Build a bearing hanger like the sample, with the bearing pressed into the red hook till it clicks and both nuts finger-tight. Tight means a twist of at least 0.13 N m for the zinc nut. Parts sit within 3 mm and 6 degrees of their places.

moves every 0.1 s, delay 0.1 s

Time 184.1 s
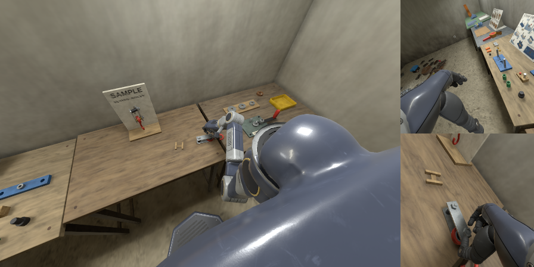C553 R516666372500600500416500555014t518526606i517568608m507543574r490540566l479539559e533633287 L358574223479597516582508557096t515512623i521394624m504394625r487393622l472396602e402544155 E464553

R501500499500450500500
R500499499500450500500
R500499499499450500500
R501499499499454500500
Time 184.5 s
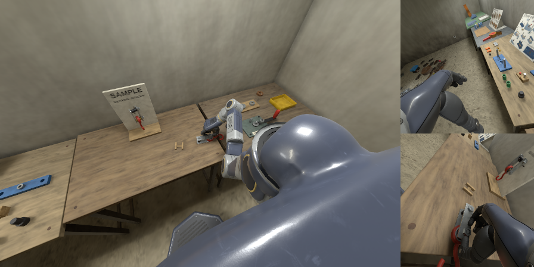C553 R516666371500600501402500481014t518526606i517568608m507543574r490540566l479539559e535626306 L358574223479597516582508557096t515512623i521394624m504394625r487393622l472396602e402544154 E464553

R501499499500472500500
hold
R501499498500499500500
hold
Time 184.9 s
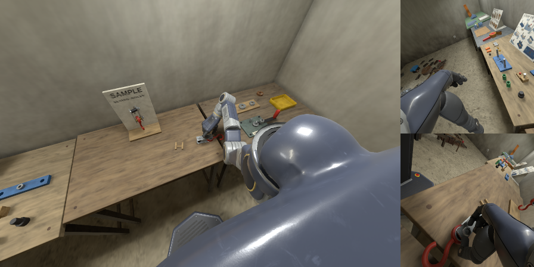C553 R516666371500600500419500441014t518526606i517568608m507543574r490540566l479539559e536620315 L359574222479597516582508557096t515512623i521394624m504394625r487393622l472396602e403544154 E464553

Rt500504500i501496500
R500501500500499500500t500505500i501495500
R500501500500497500500i501495500
R500499500500496500500i500495500
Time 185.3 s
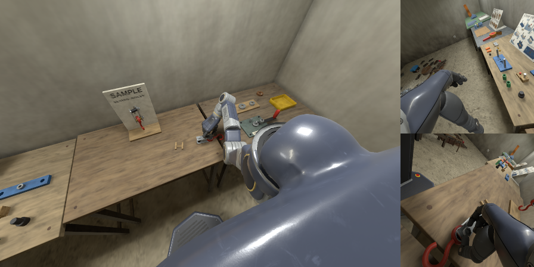C553 R516666371500600500420500440010t518529606i518565608m507543574r490540566l479539559e536620316 L358574222479597516582508557096t515512623i521394624m504394625r487393622l472396602e402544154 E464553

R500499499500496500500t499497500i500495500
R501500499500497500500i500495500
R501499499500497500500t500500499i500499499
R501499500501496500500t501504499i501498498m500500498r500500498l500501499
